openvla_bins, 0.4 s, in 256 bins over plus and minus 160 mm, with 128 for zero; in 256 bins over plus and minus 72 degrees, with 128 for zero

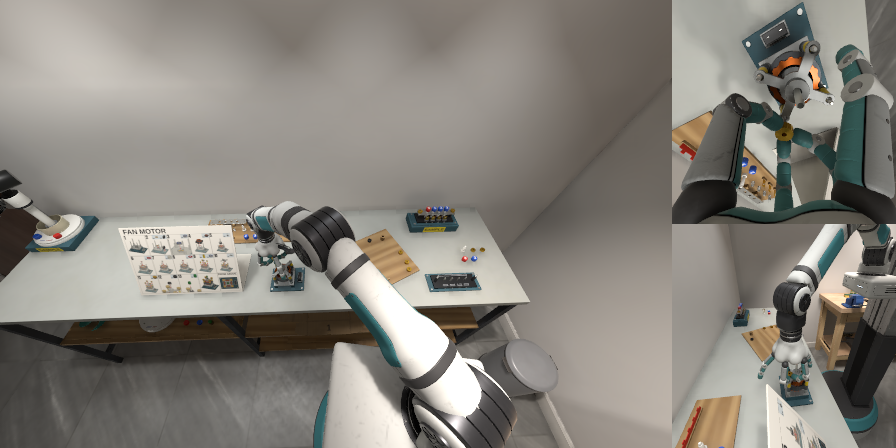R -252 145 974, 0 65 76, -98 16 -14, 17, tips 0 -15 132, 89 -29 145, 10 14 132, -10 13 133, -89 -29 145. Base. Camera 1808, 0 -65 -76

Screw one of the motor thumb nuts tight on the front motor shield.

127 133 134 128 128 128 2 128 128 128 128 128 128 128 128 128 128 128 128 128 128 128 128 128 128
